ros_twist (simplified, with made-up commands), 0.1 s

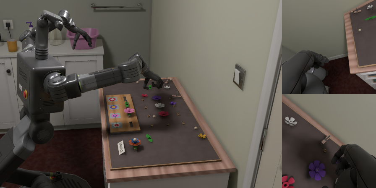R 644 -129 86, 1 -1 -100, 91 -42 1, 33, tips 15 14 110, 15 80 111, 6 44 74, -10 40 66, -21 39 60. L 401 338 264, 0 0 -100, -100 0 0, 96, tips 15 12 123, 21 -106 124, 4 -106 125, -13 -107 122, -28 -104 102. Base. Camera -379 -1551 893, 50 75 -43, 84 -54 2

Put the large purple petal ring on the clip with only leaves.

right_twist: {linear: {x: 0.034, y: 0.001, z: -0.093}, angular: {x: 0.01, y: 0.05, z: 0.05}}
right_gripper: {position: 0.033}
right_thumb: {thumb_x: 0.000, thumb_y: 0.000, thumb_z: 0.000}
right_index: {index_x: 0.000, index_y: 0.000, index_z: 0.000}
right_middle: {middle_x: 0.000, middle_y: 0.000, middle_z: 0.000}
right_ring: {ring_x: 0.000, ring_y: 0.000, ring_z: 0.000}
right_little: {little_x: 0.000, little_y: 0.000, little_z: 0.000}
left_twist: {linear: {x: 0.000, y: 0.000, z: 0.000}, angular: {x: 0.00, y: 0.00, z: 0.00}}
left_gripper: {position: 0.096}
left_thumb: {thumb_x: 0.000, thumb_y: 0.000, thumb_z: 0.000}
left_index: {index_x: 0.000, index_y: 0.000, index_z: 0.000}
left_middle: {middle_x: 0.000, middle_y: 0.000, middle_z: 0.000}
left_ring: {ring_x: 0.000, ring_y: 0.000, ring_z: 0.000}
left_little: {little_x: 0.000, little_y: 0.000, little_z: 0.000}
cmd_vel: {linear: {x: 0.000, y: 0.000}, angular: {z: 0.00}}
